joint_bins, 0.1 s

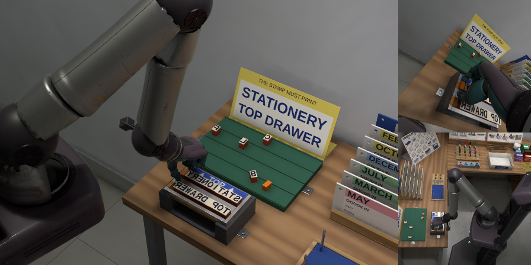R joints 19 57 16 132 -5 -43 -20, 416 35 63, 1 3 -100, 98 19 2, 16, tips 16 26 124, 16 69 126, 7 44 65, -10 42 57, -22 41 52. Torso joints 817. Base. Camera -167 -778 1087, 46 59 -67, 77 -63 -3

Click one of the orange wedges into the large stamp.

128 128 128 128 128 128 128 47 128 128 128 128 128 128 128 128 130 128 128 128 128 128 129 128 128 128 128
